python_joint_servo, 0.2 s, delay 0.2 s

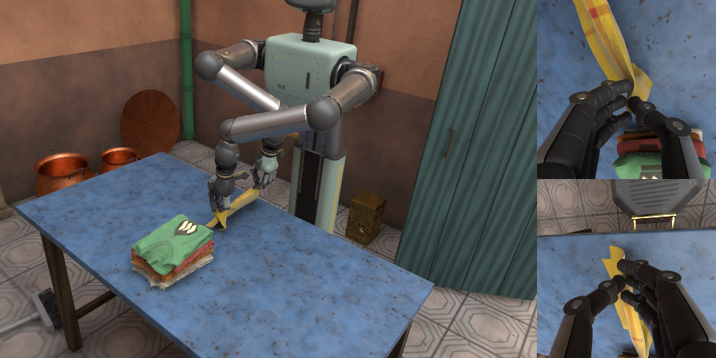R joints 96 -9 -118 118 -72 0 125, 286 -15 900, 0 -23 -97, 0 97 -23, 0, tips 0 -10 145, 23 -1 144, 0 7 148, -23 -2 146. L joints 89 15 -110 88 -60 8 51, 506 -9 902, -9 -21 -97, 37 90 -23, 0, tips 0 10 145, 23 -3 146, 0 -7 148, -23 2 145. Torso joints 805. Base. Camera 1414 865 1716, -70 -52 -48, -62 78 6
right.servo_j([1.681, -0.159, -2.067, 2.064, -1.258, -0.006, 2.179])
right.gripper.move(0.000)
right.move_thumb(0.000, -0.010, 0.145)
right.move_index(0.023, -0.001, 0.144)
right.move_middle(0.000, 0.007, 0.148)
right.move_ring(-0.023, -0.002, 0.146)
left.servo_j([1.555, 0.255, -1.918, 1.529, -1.044, 0.146, 0.896])
left.gripper.move(0.000)
left.move_thumb(0.000, 0.010, 0.145)
left.move_index(0.023, -0.003, 0.146)
left.move_middle(0.000, -0.007, 0.148)
left.move_ring(-0.023, 0.002, 0.145)
torso.move(0.805)
base.move(0.000, 0.000, 0.000)

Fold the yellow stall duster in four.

right.servo_j([1.667, -0.182, -2.062, 2.031, -1.249, -0.011, 2.173])
right.move_thumb(0.000, 0.001, 0.140)
right.move_middle(0.000, -0.004, 0.144)
right.move_ring(-0.023, -0.005, 0.144)
left.servo_j([1.579, 0.252, -1.967, 1.515, -1.035, 0.189, 0.773])
left.move_thumb(0.000, 0.000, 0.140)
left.move_index(0.023, 0.001, 0.144)
left.move_middle(0.000, 0.003, 0.145)
left.move_ring(-0.023, 0.002, 0.144)
torso.move(0.806)
